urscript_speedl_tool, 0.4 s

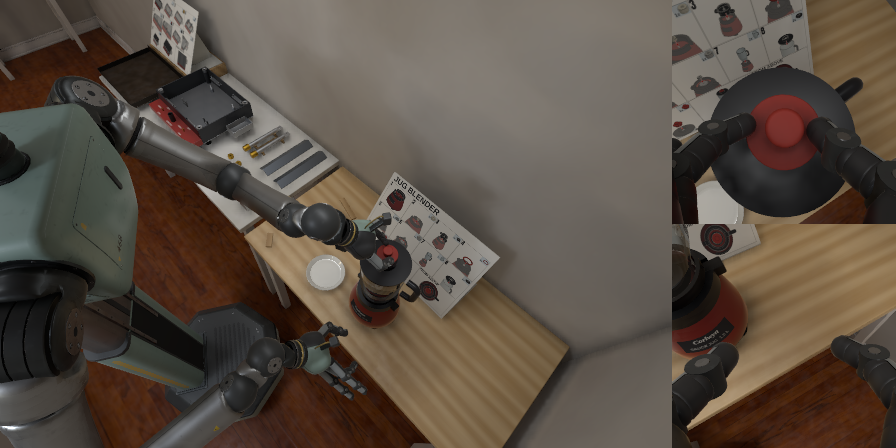R 29 881 192, 73 65 21, 28 0 -96, 61, tips 0 -40 145, 23 103 129, 0 39 147, -23 102 129. L 125 742 393, 66 74 11, 15 1 -99, 33, tips 0 24 145, 23 -87 141, 0 -26 147, -23 -78 145. Base. Camera 1131, 0 84 54, 100 0 0

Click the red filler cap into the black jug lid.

speedl(in_tool([0.000, 0.000, 0.000, 0.00, 0.00, 0.00]), a=5) # right
rq_move(132) # right
set_thumb([0.000, 0.000, 0.000]) # right
set_index([0.000, 0.000, 0.000]) # right
set_middle([0.000, 0.000, 0.000]) # right
set_ring([0.000, 0.000, 0.000]) # right
speedl(in_tool([-0.015, 0.005, 0.015, 0.01, 0.01, 0.01]), a=5) # left
rq_move(219) # left
set_thumb([0.000, 0.000, 0.000]) # left
set_index([0.000, 0.000, 0.000]) # left
set_middle([0.000, 0.000, 0.000]) # left
set_ring([0.000, 0.000, 0.000]) # left
set_base([0.000, 0.000, 0.000])
